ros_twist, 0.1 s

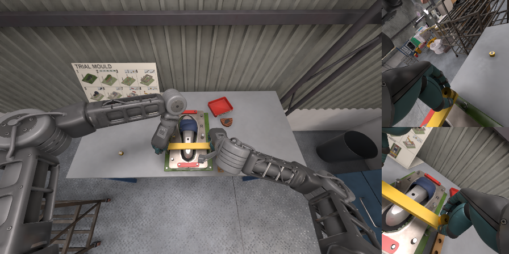R 411 -94 136, 0 1 -100, 100 1 0, 22, tips 16 27 124, 24 63 125, 6 65 125, -10 43 56. L 409 121 134, -1 0 -100, 87 -49 -1, 22, tips 16 -27 124, 24 -64 125, 6 -65 125, -10 -43 55. Base. Head 0 63. Camera 223 0 675, 45 0 -89, 0 -100 0

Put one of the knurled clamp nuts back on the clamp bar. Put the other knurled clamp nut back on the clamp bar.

right_twist: {linear: {x: 0.001, y: -0.003, z: -0.003}, angular: {x: 0.03, y: 0.03, z: -0.70}}
right_gripper: {position: 0.007}
right_thumb: {thumb_x: 0.000, thumb_y: 0.000, thumb_z: 0.000}
right_index: {index_x: 0.000, index_y: 0.000, index_z: 0.000}
right_middle: {middle_x: 0.000, middle_y: 0.000, middle_z: 0.000}
right_ring: {ring_x: 0.000, ring_y: 0.000, ring_z: 0.000}
left_twist: {linear: {x: 0.003, y: -0.001, z: -0.004}, angular: {x: 0.00, y: -0.04, z: -0.06}}
left_gripper: {position: 0.007}
left_thumb: {thumb_x: 0.000, thumb_y: 0.000, thumb_z: 0.000}
left_index: {index_x: 0.000, index_y: 0.000, index_z: 0.000}
left_middle: {middle_x: 0.000, middle_y: 0.000, middle_z: 0.000}
left_ring: {ring_x: 0.000, ring_y: 0.000, ring_z: 0.000}
cmd_vel: {linear: {x: 0.000, y: 0.000}, angular: {z: 0.00}}
head: {pan: 0.00, tilt: 0.00}
